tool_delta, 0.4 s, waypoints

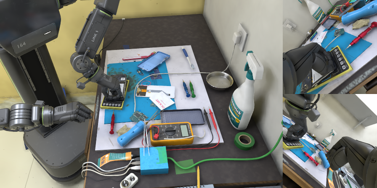R -207 616 535, 63 77 14, 75 -64 16, 0, tips 18 37 68, 15 40 104, 5 36 62, -8 34 55, -19 33 50. L -147 688 692, 0 100 0, -100 0 4, 0, tips 14 -34 90, 16 -45 91, 5 -36 62, -8 -34 55, -18 -33 50. Camera 707, -3 69 72, 100 5 0

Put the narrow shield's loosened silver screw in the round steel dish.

R500500500t500500500i500499500m500500500r500500500l500500500 L500500500500500500500t501496498i501503498m500500497r500500498l501500498
